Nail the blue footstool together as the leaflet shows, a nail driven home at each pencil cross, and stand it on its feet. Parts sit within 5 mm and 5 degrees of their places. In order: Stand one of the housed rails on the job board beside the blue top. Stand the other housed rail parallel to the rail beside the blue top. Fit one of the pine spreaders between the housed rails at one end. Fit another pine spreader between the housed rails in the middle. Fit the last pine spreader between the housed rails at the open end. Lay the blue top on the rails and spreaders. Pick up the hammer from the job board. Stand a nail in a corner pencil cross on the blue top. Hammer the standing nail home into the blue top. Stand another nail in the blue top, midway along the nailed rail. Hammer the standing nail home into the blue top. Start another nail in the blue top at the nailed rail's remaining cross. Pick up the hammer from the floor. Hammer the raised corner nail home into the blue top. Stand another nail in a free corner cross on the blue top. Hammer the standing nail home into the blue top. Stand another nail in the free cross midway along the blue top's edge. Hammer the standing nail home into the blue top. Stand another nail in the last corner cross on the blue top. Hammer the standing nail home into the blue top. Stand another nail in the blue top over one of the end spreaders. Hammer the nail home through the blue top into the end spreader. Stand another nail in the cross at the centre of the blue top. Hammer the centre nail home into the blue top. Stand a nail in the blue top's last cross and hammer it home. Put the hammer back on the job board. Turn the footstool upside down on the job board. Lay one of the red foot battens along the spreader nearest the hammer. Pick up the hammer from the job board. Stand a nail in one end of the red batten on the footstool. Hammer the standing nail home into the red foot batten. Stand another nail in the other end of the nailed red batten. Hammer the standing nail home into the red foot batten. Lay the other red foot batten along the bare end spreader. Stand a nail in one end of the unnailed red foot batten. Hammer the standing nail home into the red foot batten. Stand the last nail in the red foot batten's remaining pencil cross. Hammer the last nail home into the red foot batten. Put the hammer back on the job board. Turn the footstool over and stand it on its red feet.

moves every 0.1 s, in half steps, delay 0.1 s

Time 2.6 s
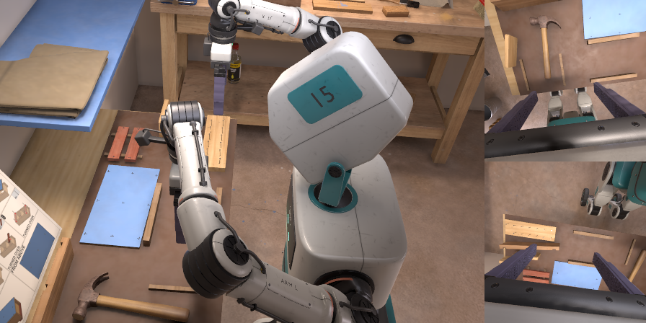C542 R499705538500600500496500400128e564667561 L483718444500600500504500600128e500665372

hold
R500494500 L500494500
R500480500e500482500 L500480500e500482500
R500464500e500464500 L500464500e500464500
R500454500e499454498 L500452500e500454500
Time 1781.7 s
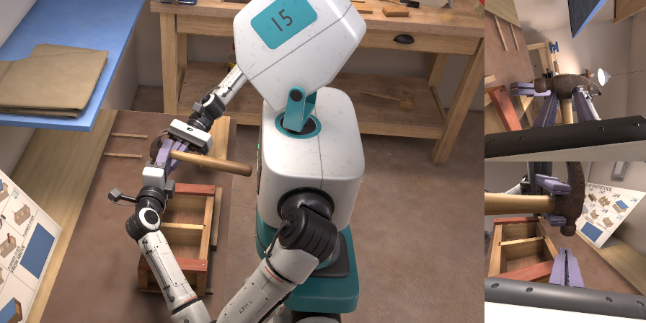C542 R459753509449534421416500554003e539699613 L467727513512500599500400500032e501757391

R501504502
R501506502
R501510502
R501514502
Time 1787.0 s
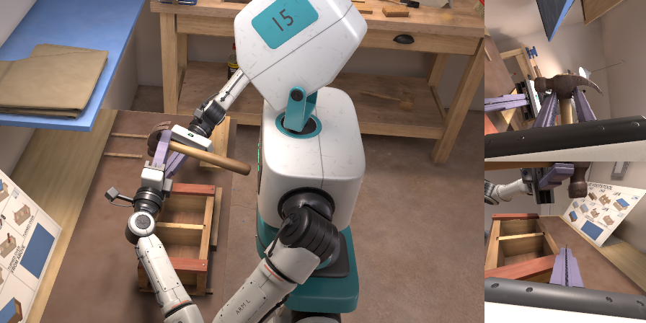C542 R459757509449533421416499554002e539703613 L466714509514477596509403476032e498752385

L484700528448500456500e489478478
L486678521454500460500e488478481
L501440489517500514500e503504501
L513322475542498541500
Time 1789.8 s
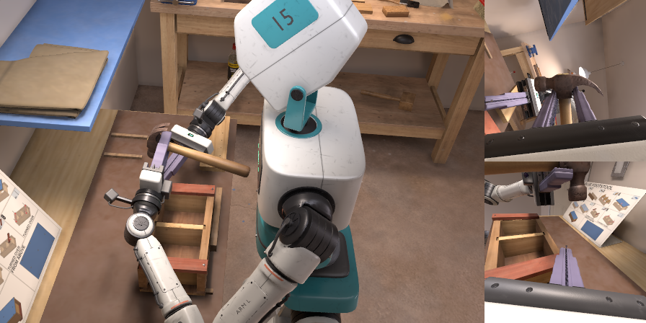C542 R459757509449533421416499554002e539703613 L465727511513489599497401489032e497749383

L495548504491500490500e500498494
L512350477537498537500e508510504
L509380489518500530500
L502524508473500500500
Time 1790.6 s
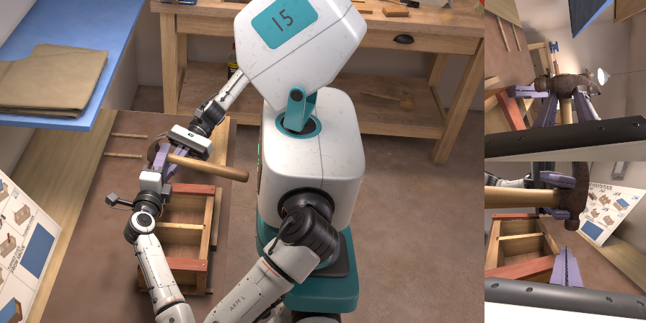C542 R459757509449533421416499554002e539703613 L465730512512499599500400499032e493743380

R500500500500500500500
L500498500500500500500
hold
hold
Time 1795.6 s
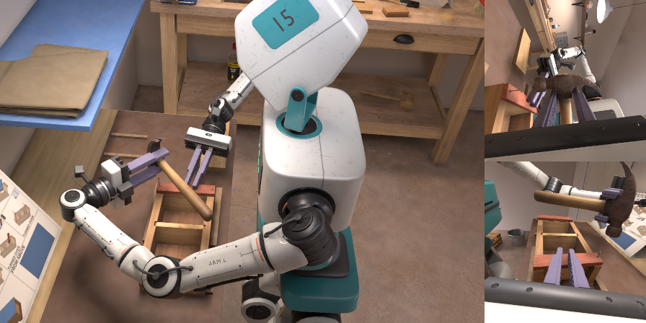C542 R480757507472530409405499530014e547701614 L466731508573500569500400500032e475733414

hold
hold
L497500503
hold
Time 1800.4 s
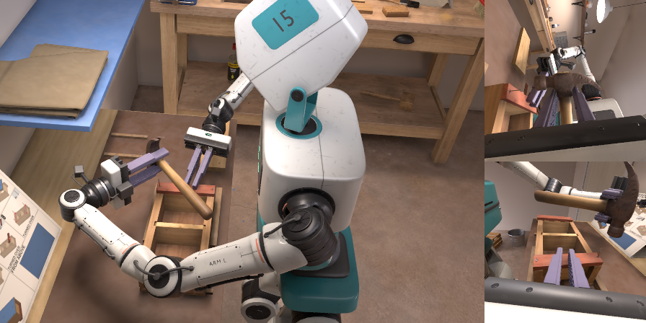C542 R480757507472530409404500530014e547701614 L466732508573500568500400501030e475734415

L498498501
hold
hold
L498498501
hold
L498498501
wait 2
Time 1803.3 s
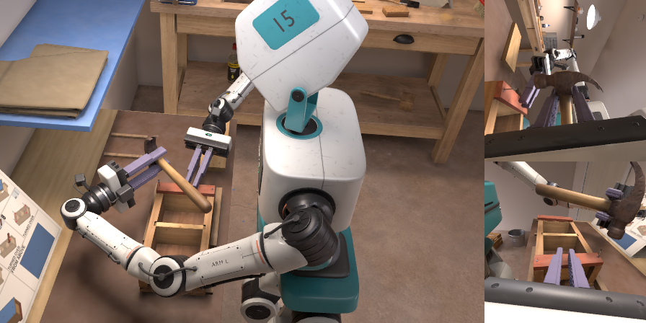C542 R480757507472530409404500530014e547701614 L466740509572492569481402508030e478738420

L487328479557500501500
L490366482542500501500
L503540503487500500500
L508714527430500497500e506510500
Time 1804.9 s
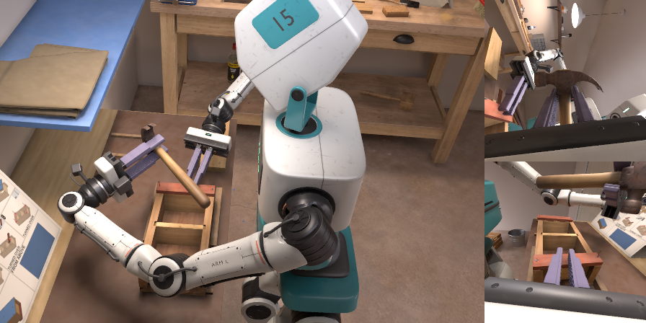C542 R481757507472530409404500530014e547701614 L465719506572478566484402485030e478738419

L506662519447500498500
L495406491531500499500e494494495
L490350480550500511500e488484487
L497456490514500531500e485478486
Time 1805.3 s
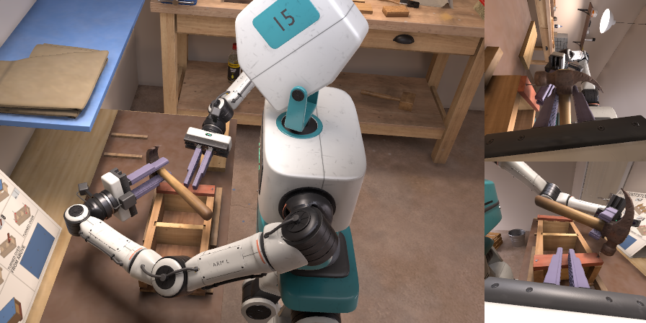C542 R480757507472530409404500529014e547701614 L465727508572483568483402494030e477737419

L505566503482498529500e493490483
L501548504487500512500e498496492
hold
hold
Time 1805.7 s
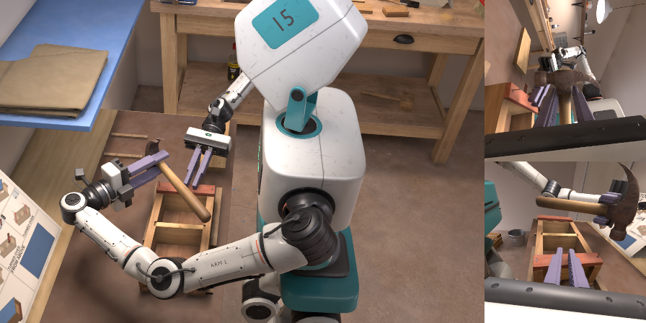C542 R480757507472530409404500529014e547701614 L466733508573499568499400500030e476736417

hold
L517442501536498533500
L536388501573498565500
L539386498585498576500
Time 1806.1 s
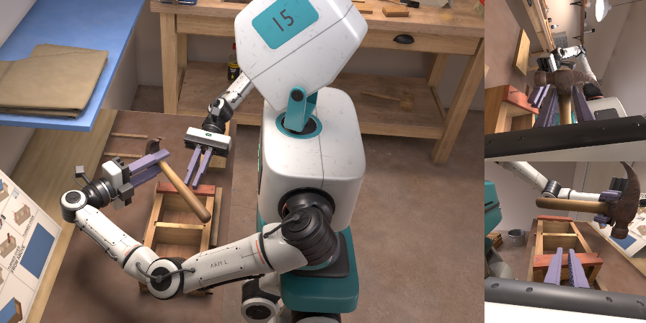C542 R480757507472530409404500529014e547701614 L468725508572499569517403482030e477737414

L527416498586498573500
L518434498586498571500e505510515
L516444499578498568500
L509466501549498543500
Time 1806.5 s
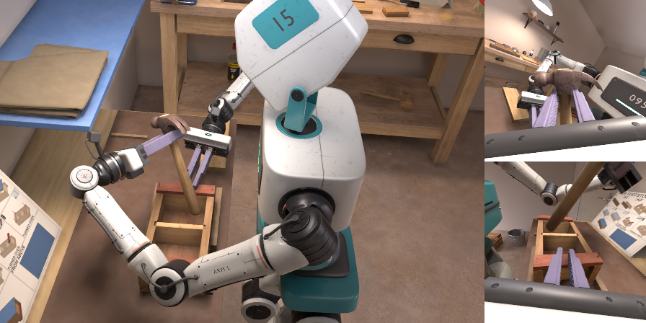C542 R480757507472530409404500529014e547701614 L475707507572497569560455434030e478739417

L501490502517500514511
hold
hold
hold
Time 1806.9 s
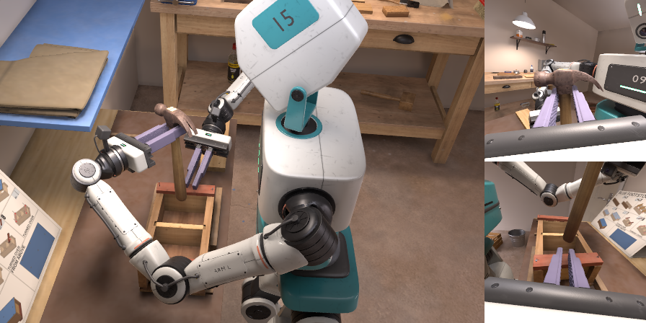C542 R480757507472530409404500529014e547701614 L476704507573496569565473429030e479739418

L498500501500500500500
hold
L496500501500500500460
L496500501
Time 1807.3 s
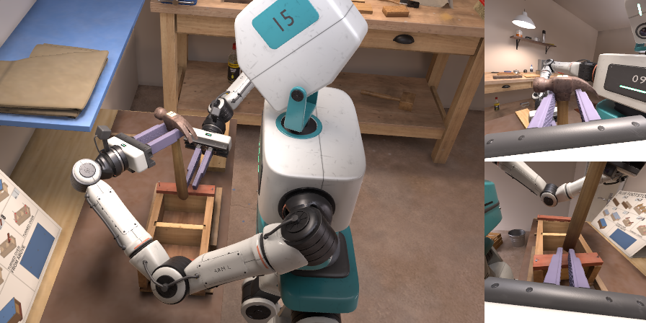C542 R480757507472530409404500530014e547701614 L476704507573496569565473429041e478739418

hold
hold
hold
hold
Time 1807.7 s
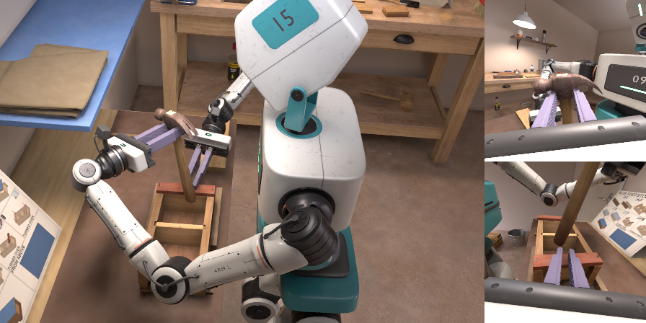C542 R480757507472530409404500530014e547701614 L476704507572496569566473430033e478739418

L496502501494500494500
L490522501464502467500
L482546502433502440500
L475562502419502425500
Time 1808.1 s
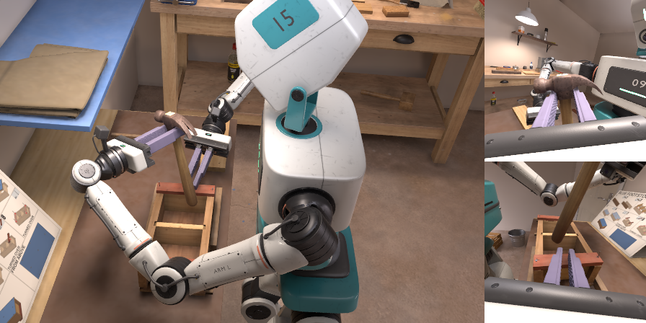C542 R480757508472530409404500530014e547701614 L475708507573497569558450436033e478738416

L471574503417502424500e493488485
L463600503415502424500
L457614503421502431500
L471576501451500457500
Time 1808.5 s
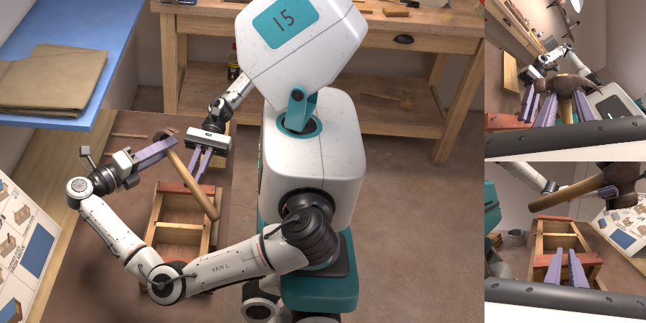C542 R480757507472530409404500530014e547701614 L468727507573499569512402486032e477736416

L490524501
L499500503498500501500
hold
L498500501
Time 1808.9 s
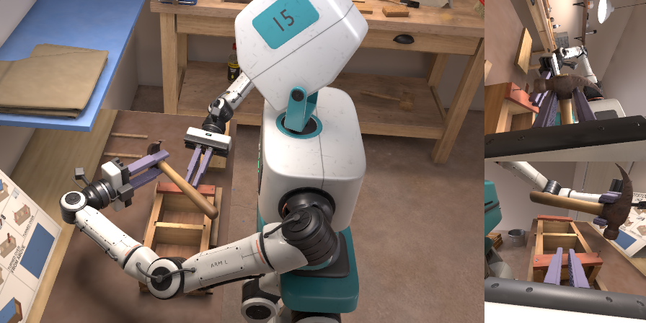C542 R480757507472530409404500530014e547701614 L466733508573500569500400500032e477736417

L496492501505500496500
L492450501525502486500
L485412499540502475500
L487434500529502480500
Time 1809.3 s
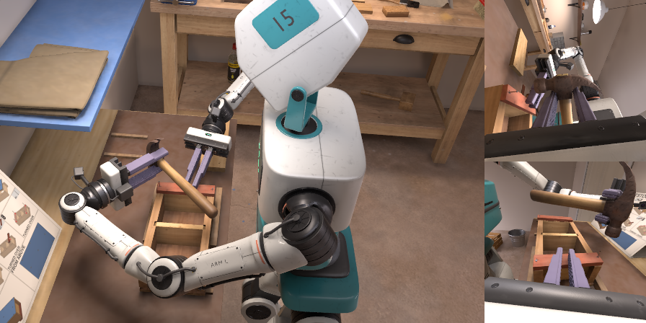C542 R480757507472530409404500530014e547701614 L465726507573487567493401488032e477737421

L497500503502500493500
L507644521453500498500e503506497
L511734528422500500500e503504510
L499550504485500499500e502502499
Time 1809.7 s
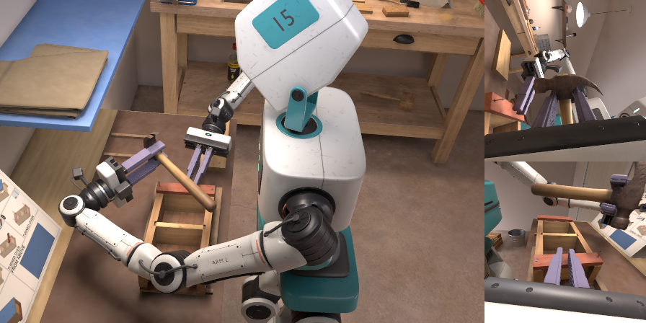C542 R481757507472530409404500530014e547701614 L465741510572492569487401503033e478737423

L490360482547500502500e499498490
L488334481556500499500e496498493
L498444492515500501500
L505636517454500500500
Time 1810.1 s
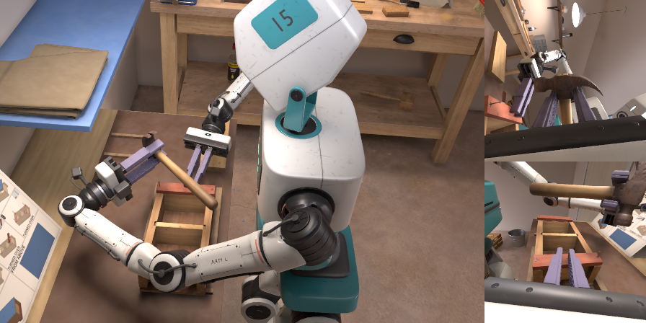C542 R481757508472529409404500529014e547701614 L464721508572477565487403480032e477737422

L507732527422500500500
L499548504485500499500e500500500
L492358482547500502500e495494485
L488334481556500497500e496494493
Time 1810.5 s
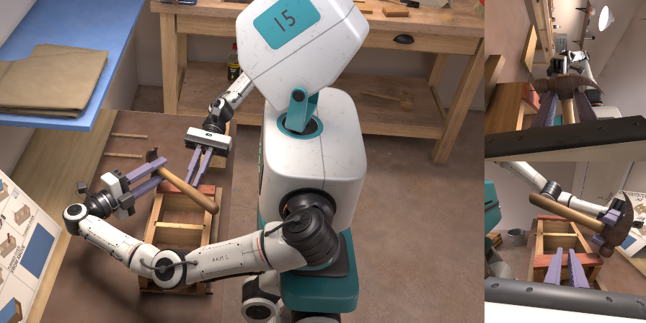C542 R481757507472530409404500529014e547701614 L465738509572489569487401498032e478738422

L498442492515502501500e497492499
L505634517454500500500e504506499
L508730527424500499500e506508511
L499546504487500498500e504504499
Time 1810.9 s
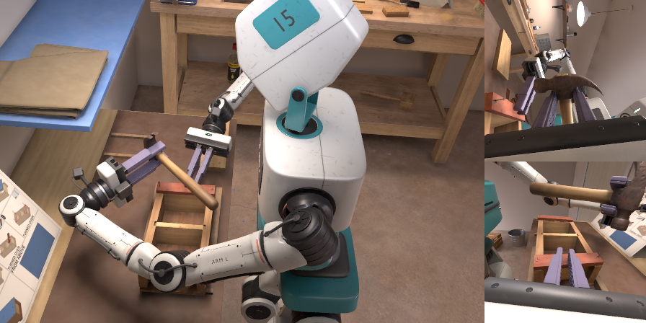C542 R481757507472530409404500530014e547701614 L465741510572493569487401504032e478737423

L492356482547500502500e498498488
L488332481556500499500
L497444490515500501500
L505636517453500498500
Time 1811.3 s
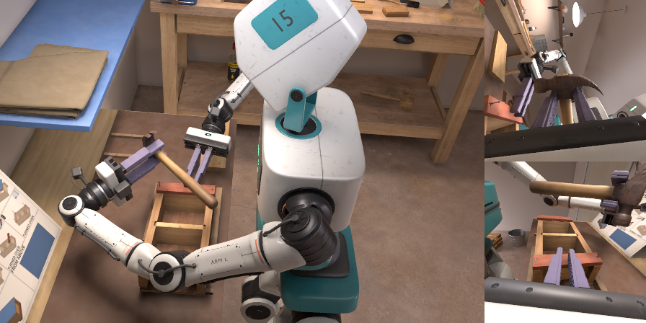C542 R480757508472530409404500530014e547701614 L464721508572478565488403480032e478737422

L507732527422500498500e504504513
L499546504487500498500
L492354482547498504500e496498487
L488332481554500500500e495492491
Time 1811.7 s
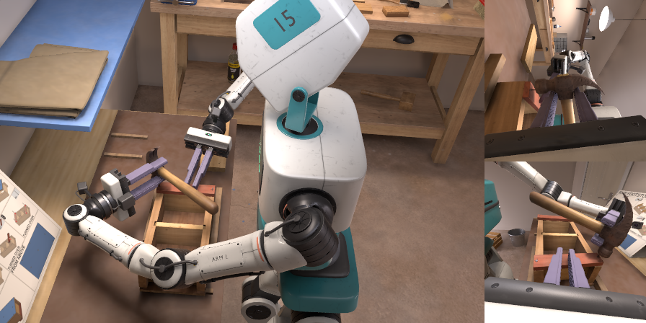C542 R481757507472530409404500529014e547701614 L465738509572489569486401498032e478739422

L496444493515502501500
L505636517456500499500
L508730527424500499500
L499548504485500499500e501504497
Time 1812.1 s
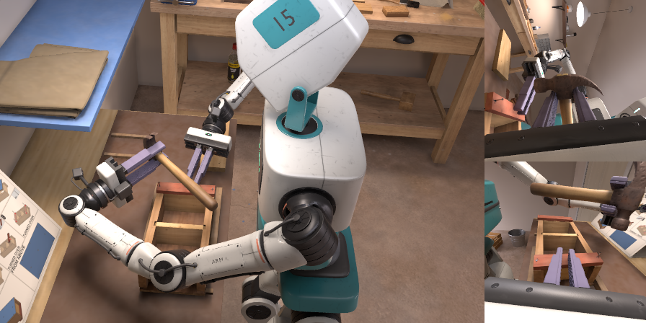C542 R480757507472530409404500530014e547701614 L465742510572493569487401504032e478738424

L490354482547498504500e493494483
L488330481556500499500e494494489
L497444490515502501500
L505636517453500498500
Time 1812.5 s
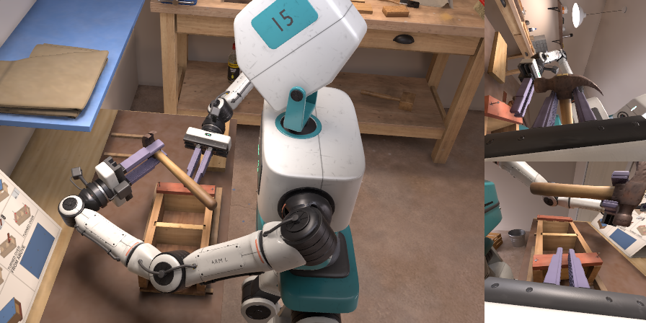C542 R480757508472530409404500529014e547701614 L464722508572478565487403481032e477737422

L507730527422500500500
L499548504487500498500e502502499
L493352483547498504500e495494483
L488328481556500499500e495494491
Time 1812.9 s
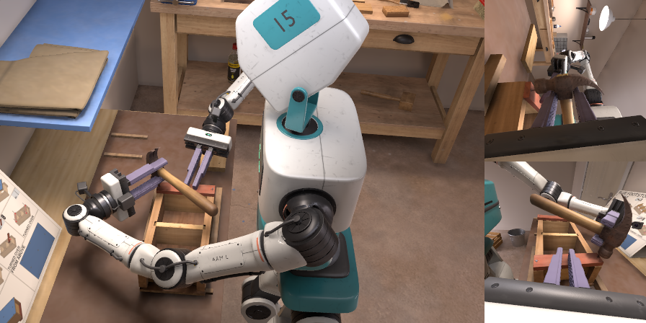C542 R481757507472530409404500529014e547701614 L465738510572490569487401499032e478738422

L497442490517502501500e496492501
L505634515457500497500e505510503
L508732527425500496500e509508514
L499548504487500498500e503504501
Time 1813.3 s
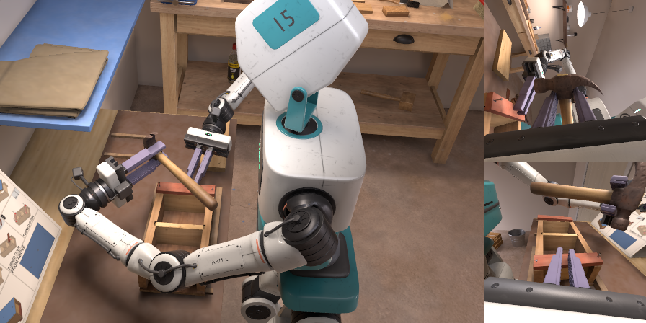C542 R480757507472530409404500530014e547701614 L465742510572493569487401504032e478738423

L490352482545498504500e496496487
L487326479556500499500e496496493
L497444490517502501500e496494501
L505634517457500497500e505508503
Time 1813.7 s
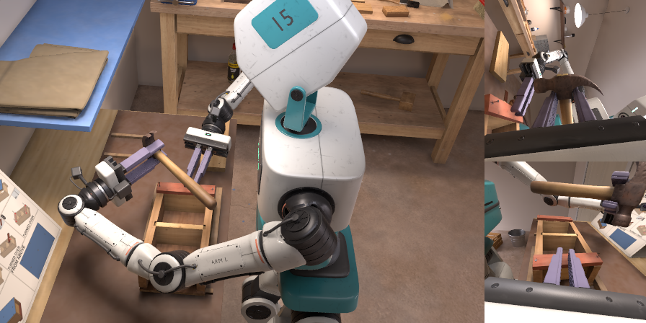C542 R481757507472530409404500529014e547701614 L464722507573479566488402482032e477737422

L509730529425500496500e508506512
L499548504487500498500
L492358482546500506500
L494378481536500514500
